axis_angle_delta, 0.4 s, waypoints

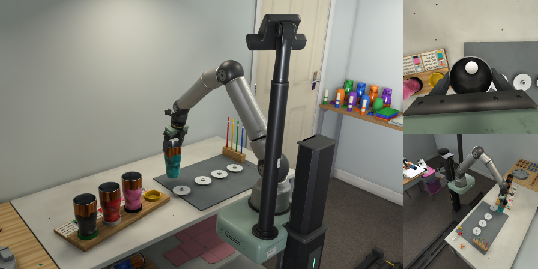R 628 23 215, 28 2 -96, 8 -100 0, 85. Base. Camera -766 1060 986, 70 -61 -38, -65 -76 2

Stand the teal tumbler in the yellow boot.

position: -5.5 14.1 0.4; rotation: 0.04 0.04 1.00 5.0; gripper: 7.5
